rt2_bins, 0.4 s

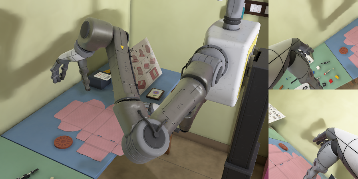R 398 51 142, 77 18 -62, 56 27 78, 104, tips 9 -10 133, 25 112 135, 6 113 135, -11 113 131. L 452 482 544, 0 0 -100, -100 0 0, 104, tips 9 10 133, 25 -112 135, 7 -113 135, -11 -113 131. Base. Camera -143 1184 1051, 39 -77 -51, -88 -48 3

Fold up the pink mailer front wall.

0 119 121 121 144 138 114 0 128 128 128 128 128 128 128 128 128 128 128 128 128 128 128 128 128 128 0 128 128 128 128 128 128 128 128 128 128 128 128 128 128 128
